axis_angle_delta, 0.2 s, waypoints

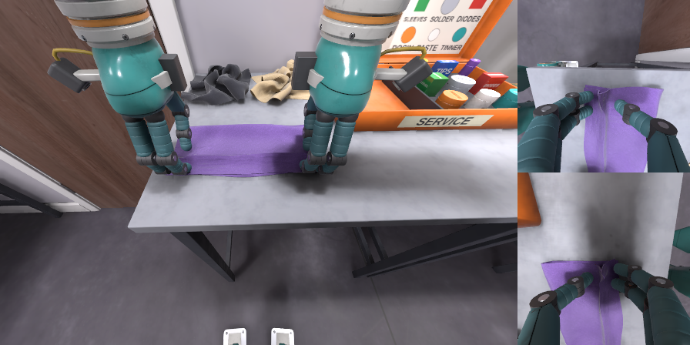R 370 -81 22, 1 0 -100, -100 1 -1, 26, tips 0 -24 145, 12 22 147, -12 18 146. L 372 121 19, 0 0 -100, 100 -1 0, 29, tips 0 24 145, 12 -22 147, -12 -23 147. Base. Head 0 52. Camera 183 0 213, 61 0 -79, 0 -100 0

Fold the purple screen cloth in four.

right position: -0.4 0.0 0.0; rotation: 0.30 -0.95 -0.11 0.2; gripper: 3.1; thumb: 0.0 -0.1 0.0; index: 0.0 0.2 0.0; middle: 0.0 0.5 0.0
left position: -0.4 0.0 0.0; rotation: -0.15 -0.98 0.10 0.3; gripper: 3.1; thumb: 0.0 0.1 0.0; index: 0.0 -0.1 0.0; middle: 0.0 -0.1 0.0
base: 0.0 0.0 0.0
head: -0.6 -0.4
